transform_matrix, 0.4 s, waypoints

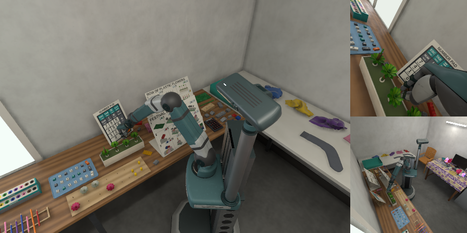R 582 -261 156, 0 0 -100, 88 -47 0, 1, tips 15 36 124, 24 49 125, 6 55 125. Base. Camera 151 690 1192, 6 -75 -66, -100 -6 -3
matrix: 0.472 0.881 0.001 0.582 0.881 -0.472 0.002 -0.261 0.002 0.000 -1.000 0.156; gripper: 0.001; thumb: 0.015 0.036 0.124; index: 0.024 0.049 0.125; middle: 0.006 0.055 0.125
base: 0.000 0.000 0.000

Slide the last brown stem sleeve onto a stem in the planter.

matrix: 0.466 0.885 0.002 0.582 0.885 -0.466 -0.001 -0.261 0.000 0.003 -1.000 0.124; thumb: 0.016 0.045 0.122; index: 0.023 0.046 0.124; middle: 0.006 0.050 0.123
